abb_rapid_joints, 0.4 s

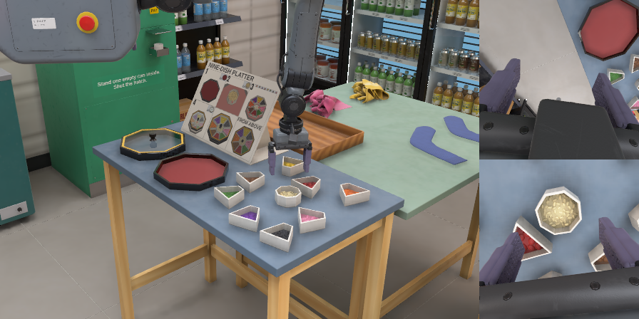R joints 36 102 -112 109 -15 -9 84, 82 -562 964, 1 0 -100, -7 100 0, 94. L joints 129 -2 -109 116 -55 26 -151, 314 -63 1288, 0 0 -100, 0 -100 0, 94. Torso joints 655. Base. Camera -1350 -278 1674, 90 -9 -42, -10 -100 0
T_ROB_R: MoveAbsJ [36.5,102.1,-111.9,109.4,-14.8,-9.0,83.5], vmax, fine, tool0;
T_ROB_R: g_MoveTo 94.0;
T_ROB_L: MoveAbsJ [128.7,-2.1,-109.1,115.6,-54.5,26.3,-150.5], vmax, fine, tool0;
T_ROB_L: g_MoveTo 94.0;
Set_torso [654.7];
Set_base [0.0,0.0,0.0];

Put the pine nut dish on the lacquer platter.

T_ROB_R: MoveAbsJ [35.3,96.9,-113.9,104.9,-11.2,-9.2,84.7], vmax, fine, tool0;
Set_base [0.0,0.1,0.0];
